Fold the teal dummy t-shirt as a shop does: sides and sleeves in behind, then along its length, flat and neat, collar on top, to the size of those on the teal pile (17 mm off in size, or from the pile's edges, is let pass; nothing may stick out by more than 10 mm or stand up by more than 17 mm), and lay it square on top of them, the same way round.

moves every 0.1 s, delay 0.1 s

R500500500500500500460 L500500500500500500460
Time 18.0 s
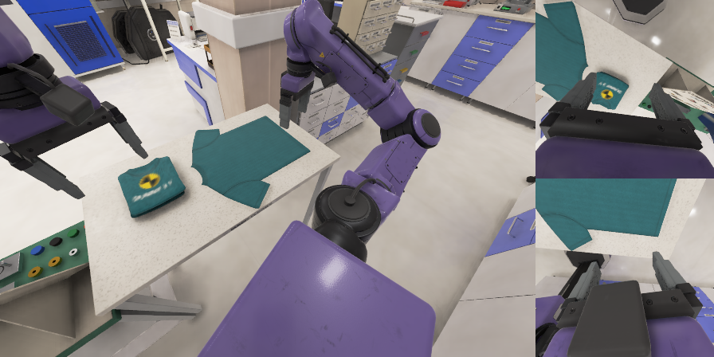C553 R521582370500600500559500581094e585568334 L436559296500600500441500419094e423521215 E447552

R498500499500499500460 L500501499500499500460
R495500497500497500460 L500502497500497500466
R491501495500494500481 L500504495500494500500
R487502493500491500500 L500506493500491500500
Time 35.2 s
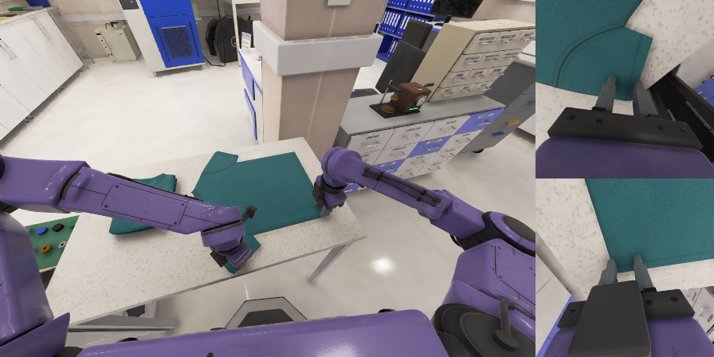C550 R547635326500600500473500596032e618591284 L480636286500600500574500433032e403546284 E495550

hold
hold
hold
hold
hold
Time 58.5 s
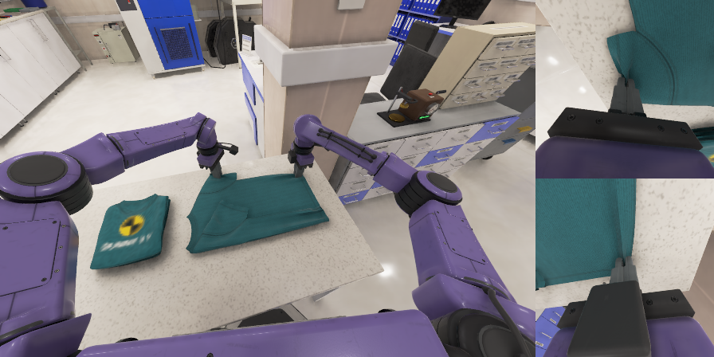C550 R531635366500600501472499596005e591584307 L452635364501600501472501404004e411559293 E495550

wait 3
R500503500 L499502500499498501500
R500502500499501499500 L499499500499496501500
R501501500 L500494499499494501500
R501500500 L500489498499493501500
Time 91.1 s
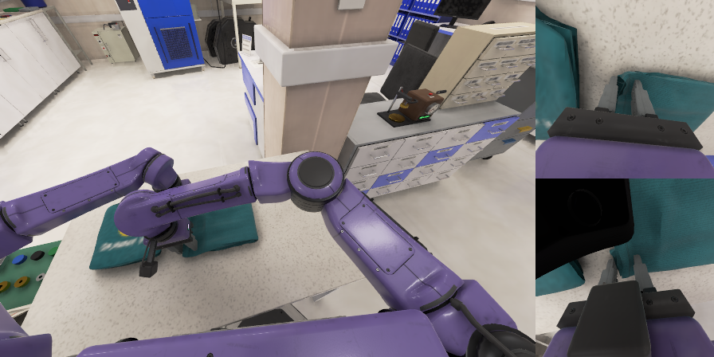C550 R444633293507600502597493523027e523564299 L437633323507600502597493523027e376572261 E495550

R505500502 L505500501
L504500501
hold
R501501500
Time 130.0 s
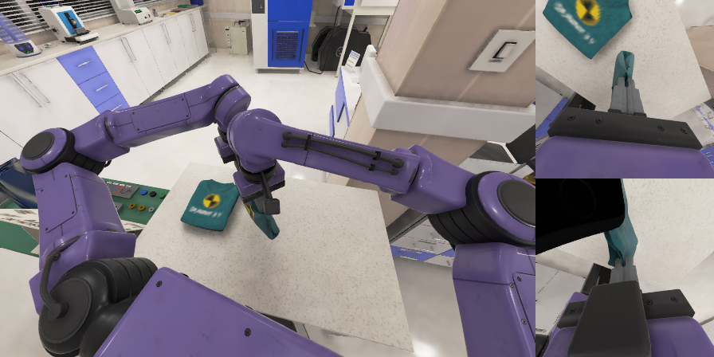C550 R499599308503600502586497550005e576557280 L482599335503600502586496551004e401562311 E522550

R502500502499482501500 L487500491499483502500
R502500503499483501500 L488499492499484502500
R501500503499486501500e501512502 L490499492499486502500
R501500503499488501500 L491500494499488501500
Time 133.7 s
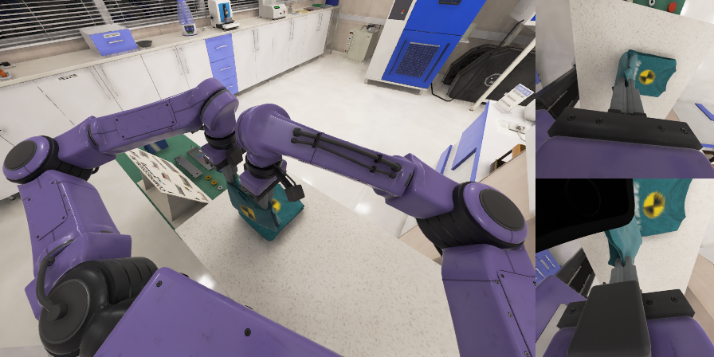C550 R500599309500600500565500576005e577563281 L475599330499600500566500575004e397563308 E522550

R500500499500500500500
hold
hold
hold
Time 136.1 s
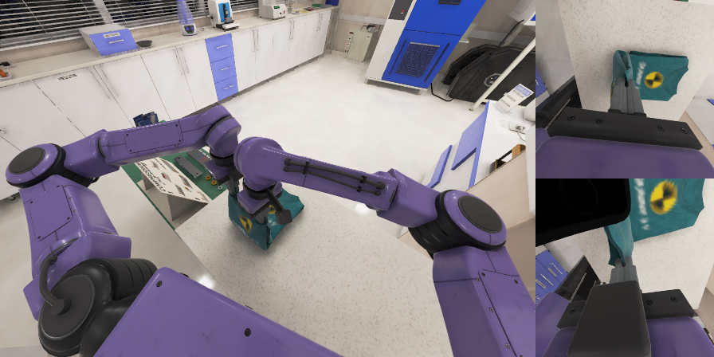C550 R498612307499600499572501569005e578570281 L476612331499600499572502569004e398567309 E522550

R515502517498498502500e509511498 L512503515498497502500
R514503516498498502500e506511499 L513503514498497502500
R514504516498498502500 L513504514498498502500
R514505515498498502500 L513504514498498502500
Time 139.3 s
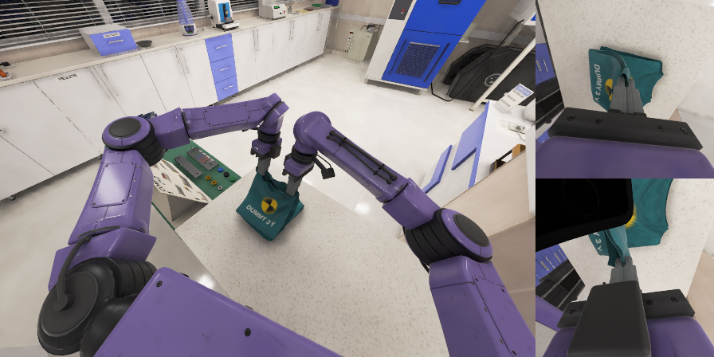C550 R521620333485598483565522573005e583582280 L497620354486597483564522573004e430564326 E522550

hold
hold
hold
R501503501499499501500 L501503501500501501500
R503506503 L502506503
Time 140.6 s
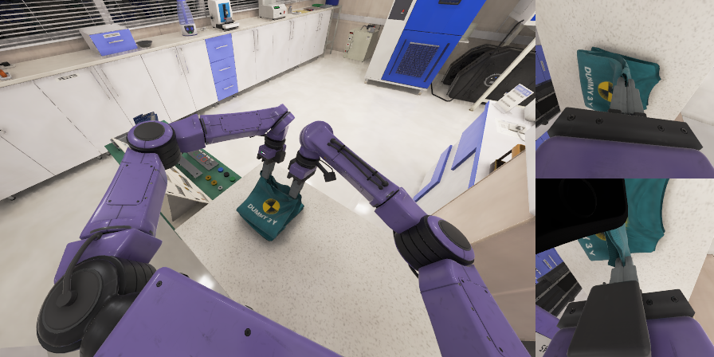C550 R524631338481596478563529572005e580588280 L500630359481596479563529572004e439568328 E522550

R505519505498499502500 L505519505498500502500
R505519505498500502500 L504519504498500502500
R504519504498500502500 L504519504498500502500
R503519503498500502500e493512499 L503519503498500502500
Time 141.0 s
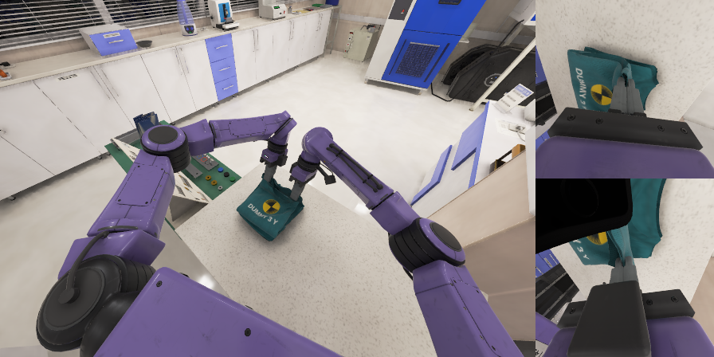C550 R526637339479595476562532572005e578591280 L502637360479595476563532571004e444571329 E522550

R502519503 L503519503
R502518503499500501500 L503518503499500501500
R502516502499500501500 L502515503
R502511501 L501511502
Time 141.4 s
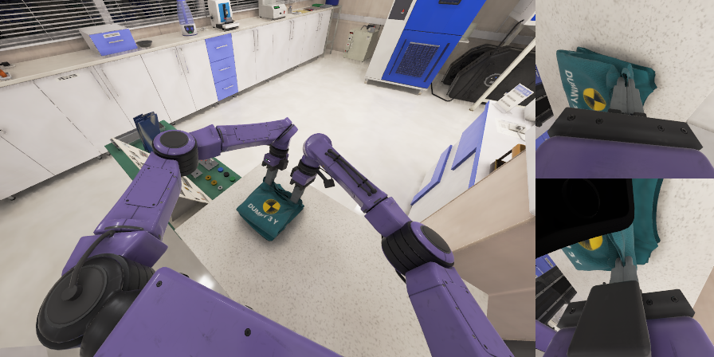C550 R527643340478594474561534571005e576594279 L503643362477594475562534571004e448574329 E522550

R501507501 L500507500
R500503500
hold
L500500500
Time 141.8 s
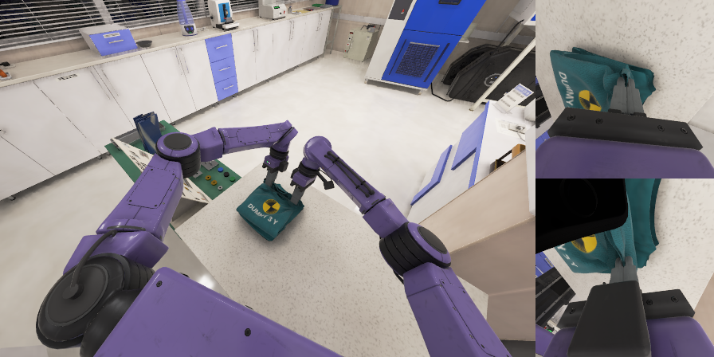C550 R527645341477594474561535571005e576595279 L503645362477594475562534571004e448575329 E522550

hold
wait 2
R500501500501500499535 L500500500500500500535
R501501501502501498500 L501501500501500499500
R501502501502501498500 L501501501502500498500
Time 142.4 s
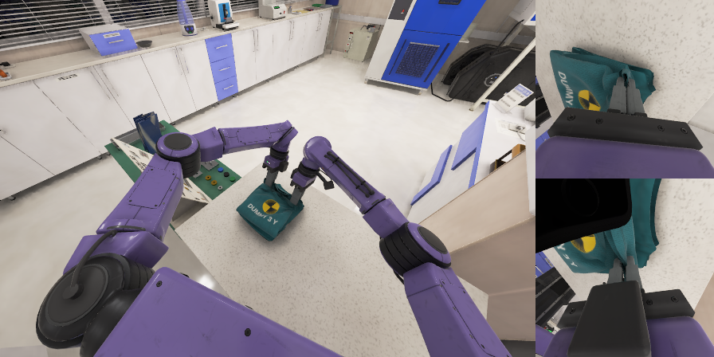C550 R527645341478594474561534571039e576595279 L503645362477594475562534571034e448576329 E522550

R501502501503500498500 L501502501502499497500
R501502501503500497500 L500502501503499497500
R501502500503500497500 L501502500503500497500
R501502500503500497500 L501502501503500498500
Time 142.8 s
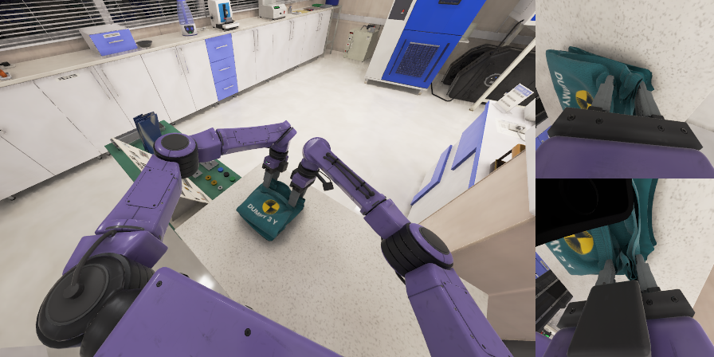C550 R527646341481595477563530572040e577595279 L503646362481595477563530572039e445576329 E522550

L501502500502500498500
R500501501502500499500
hold
hold
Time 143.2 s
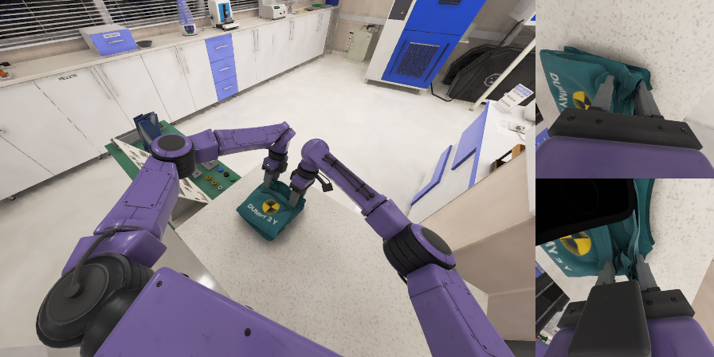C550 R528646341483596480563526573040e578595279 L504646362483596480563527573039e444577329 E522550

hold
hold
R501502500501500499500 L500501501502500499500
R501503501502500498500 L500502502503500498500
R502504502503500497500 L501503503504500497500
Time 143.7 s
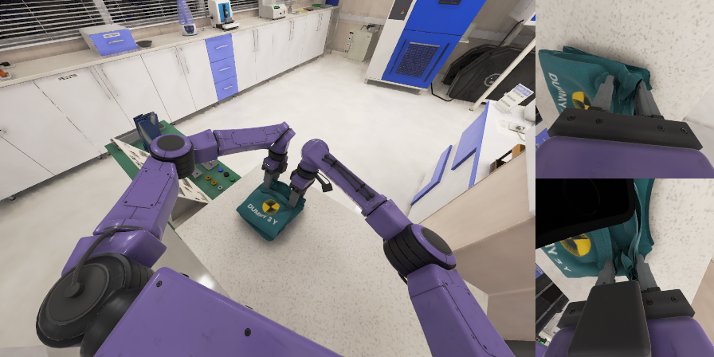C550 R528647341484597481564525573040e578595279 L504646362483597481563525573039e443577329 E522550

R503504503503500497500 L503504504504500496500
R504503505503500497500 L504503505504500497500
R505502506503500497500 L505502506504501497500
R505501506503500497500e499501500 L505501506503500497500
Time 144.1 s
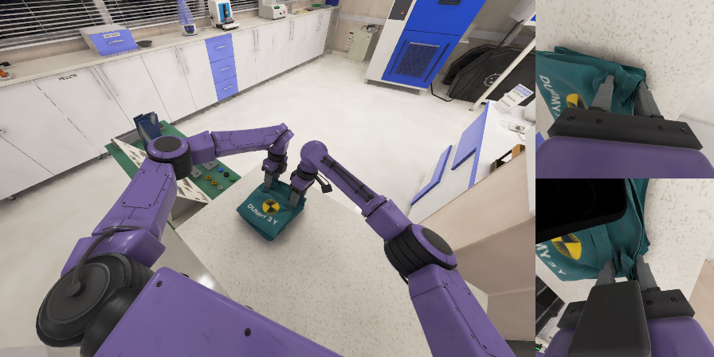C550 R529648343487598484564520574040e578595279 L505647364487598486564519574039e442578329 E522550

R506501506503500497500e500503498 L505501506503500497500
R505501506503500498500 L505501506
R505501506502500498500 L505501506502500498500
R505501506502500498500 L506501506
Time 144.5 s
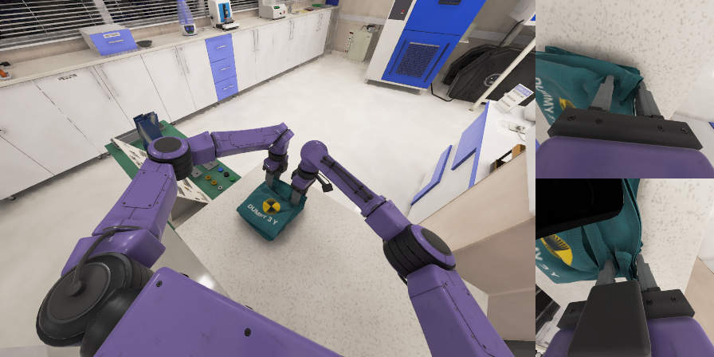C550 R531648345490599487565516574040e578596279 L506648366490599488565516575039e442578329 E522550

R506501506 L506500506
R506501506 L506500506501500499500
R505500506 L505500506
R504500505501500500500 L504500505
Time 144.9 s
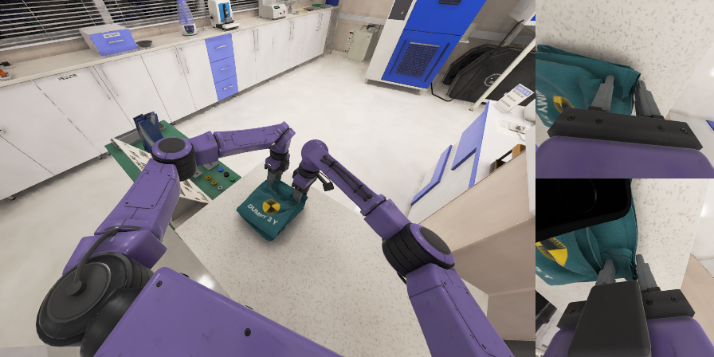C550 R533648347491599489565515575040e577595279 L508648368491599489565514575039e444579329 E522550

R503500504 L503500504
hold
hold
hold
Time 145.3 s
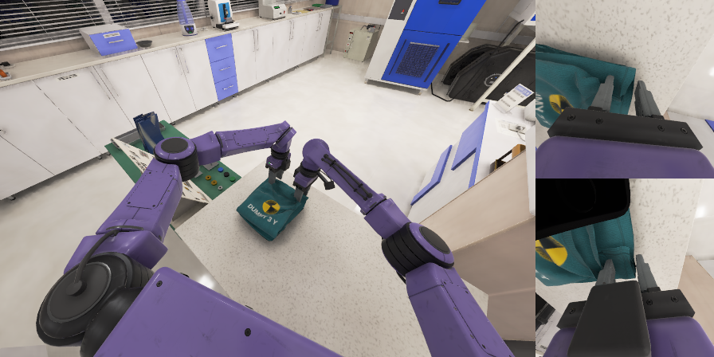C550 R533648348491599489565514575040e577595279 L509648369491599490565514575039e445579329 E522550

L500500500
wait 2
R501496501 L501496501
R502492502 L502492501
R502486503 L503486502
R502483502 L503483502
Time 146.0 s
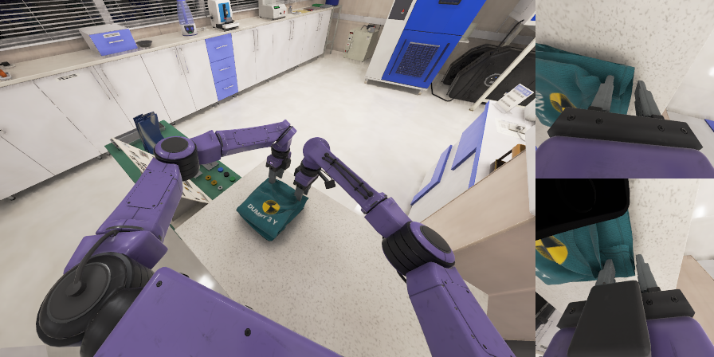C550 R534646349491599489565514575040e577593279 L510646370491599490565514575039e446578329 E522550

R502480502 L502481502
R502480501e500492503 L502480501
R502480502e500493501 L501480501
R501480501 L501480501
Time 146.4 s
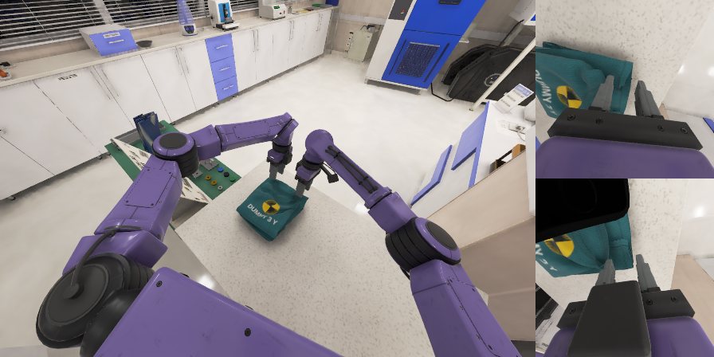C550 R535639349491599489565514575040e577590280 L510639370491599490565514575039e446574329 E522550

R501480501 L501480501
R500480501 L501480500
R500483500 L501483500
R500486500 L501486500
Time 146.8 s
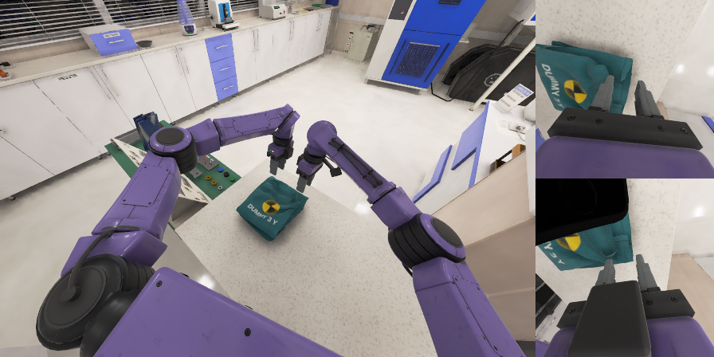C550 R535633350491599489565514575040e577587281 L511633371491599490565514575039e447571329 E522550

L500492500e500499500
R500496500 Le500500500
hold
hold
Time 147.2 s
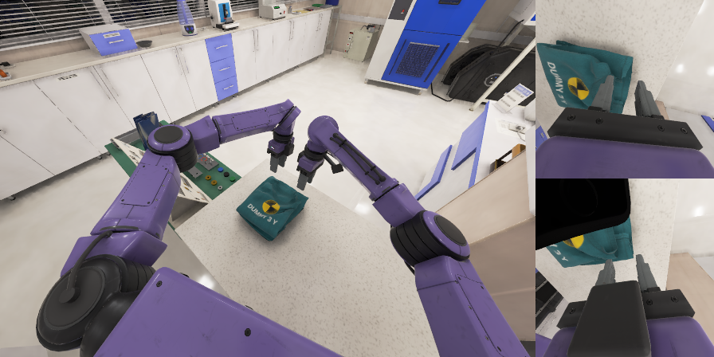C550 R535630350491599489565514575040e577585281 L511630371491599490565514575039e447570329 E522550

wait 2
R499501498 L499501498
R497503496 L497502495
R495506494501500499500 L494504492501500500500
R493508492 L492506490
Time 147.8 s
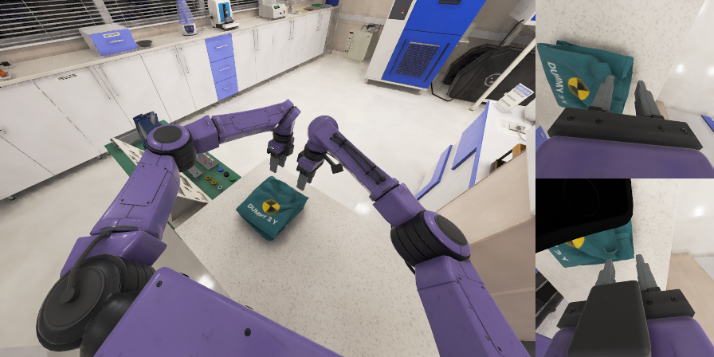C550 R534631349491599489565514575040e578586281 L510631370491599490565514575039e445570329 E522550

R492509491501500499500 L491509488501500499500
R492511490501500499500e504510497 L492510488501500499500
R493512492501500499500e503510497 L493511489501500499500
R494512493501500499500e502511497 L494512491501500499500
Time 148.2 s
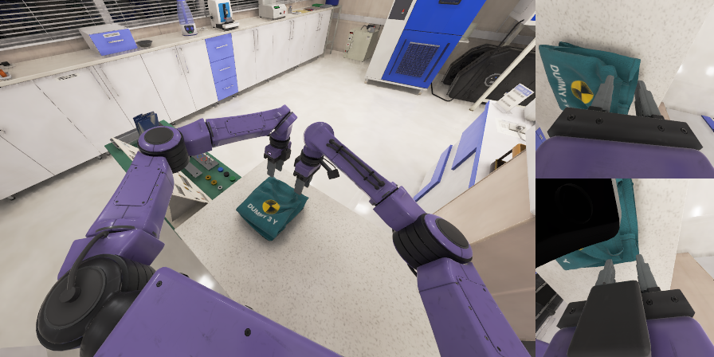C550 R532634346493599491565512575040e580589280 L507634366492599491565512575039e439572328 E522550

R496513495501500499500 L495513493
R497513497501500499500 L496513495501500499500
R498515498 L497514497
R499515498501500499500 L497516498
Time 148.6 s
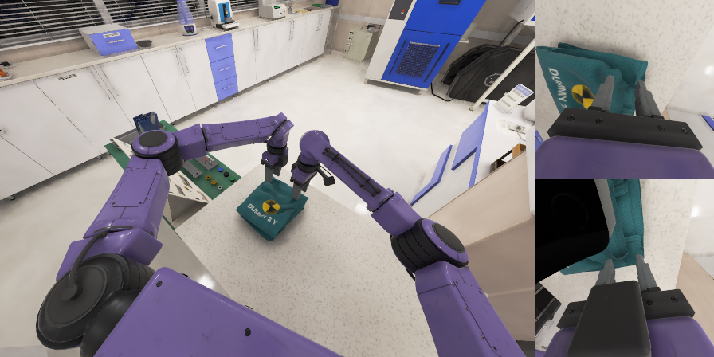C550 R530639344494599492565510575040e580592279 L506638364493599493565510575039e436574328 E522550

R499515498 L498516498501500499500
R500514499 L499516498
R499512499 L500513499
R500510500 L500510500
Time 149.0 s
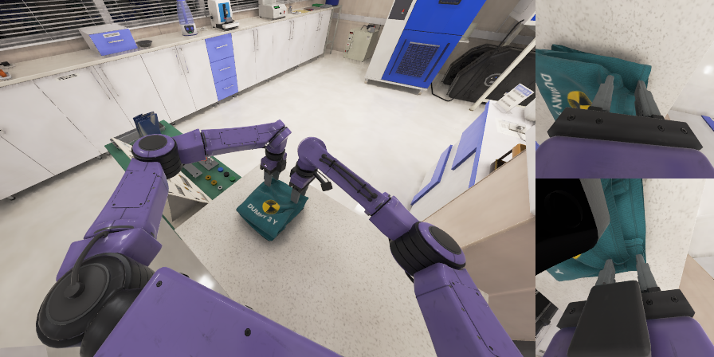C550 R530644344494600493565509575040e580594279 L505644363494600493565509575039e435577328 E522550

hold
R500502500501500500500
hold
hold
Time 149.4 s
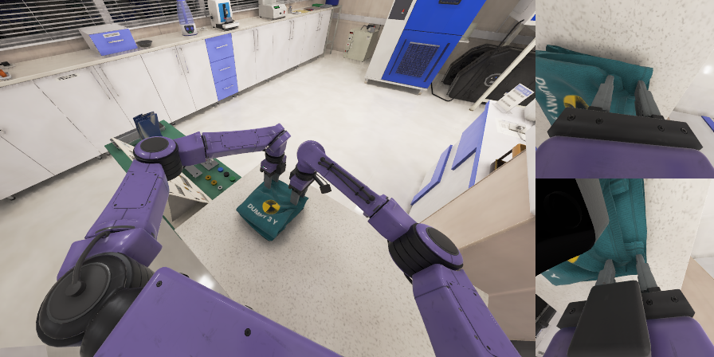C550 R530646344494600493565509575040e580594278 L505646363494600494565509575039e435578328 E522550

hold
hold
R500502500 L500502499
R500503500499499500500 L499503499
R500505500e496505499 L499505498
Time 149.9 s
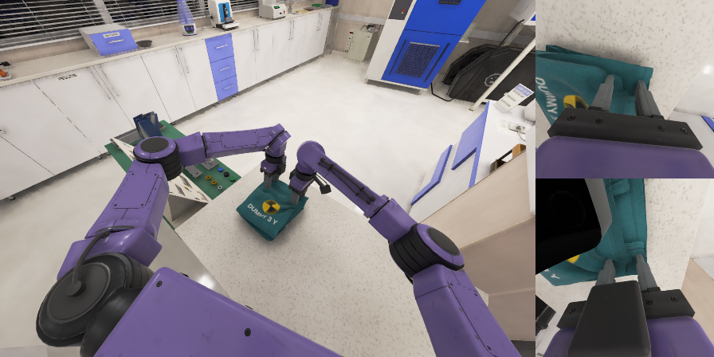C550 R530646344494600493565509575040e580594278 L505646363494600494565509575039e435578328 E522550

R500504500 L499505499500499499500
R499503500
hold
hold
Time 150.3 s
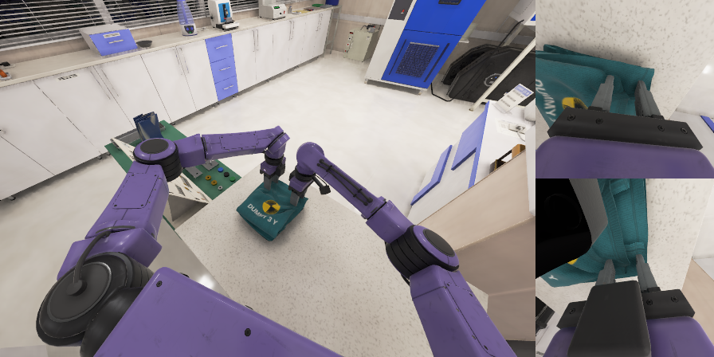C550 R530647344495600493565509576040e579596278 L505647363495600494565508576039e434579328 E522550

hold
R500501500501500500490 L499501500500500501490e501505500
R500501499501500500490 L499501500500500501490e501505500
R500501499501500500490 L500501500500500501490e499503499
R501500500 L500500500
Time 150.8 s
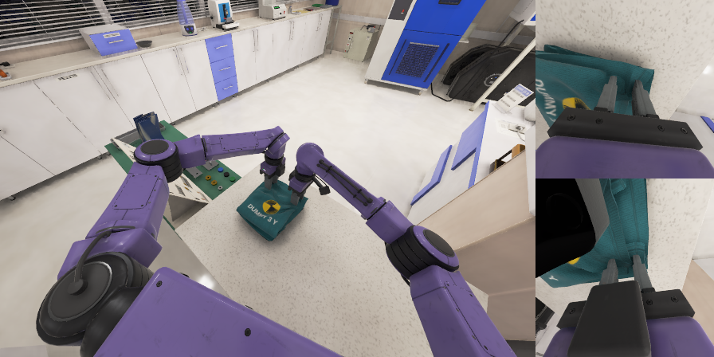C550 R530648344494600494565509576030e580596278 L505648363494600493565509576027e434580328 E522550

R501500500500500500497
hold
hold
hold
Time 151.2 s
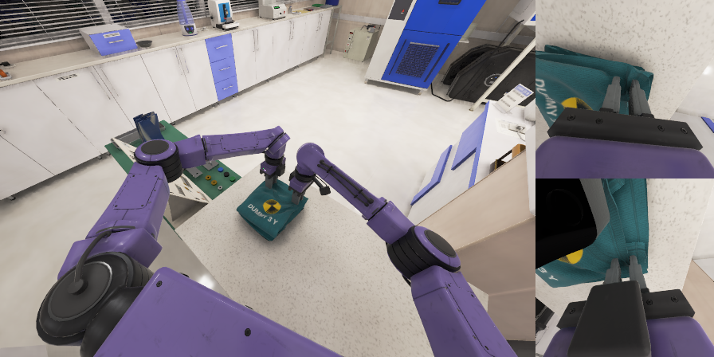C550 R530647344494600494565509576019e580596278 L505647363494600493565509576019e435580328 E522550

hold
R500500501500500500491 L501500501
R501500502500500500491 L503500502
R501500502500500500495 L504500503500500499500
R501500502500500500495 L505500504
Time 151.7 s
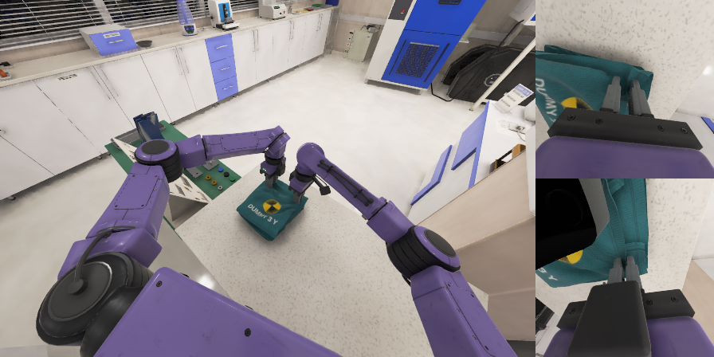C550 R530647344494600494565509576010e580596278 L505647363494600493565509576019e435580328 E522550

R502501502 L505500505
R502501503 L505500505
L505500505
L504500504
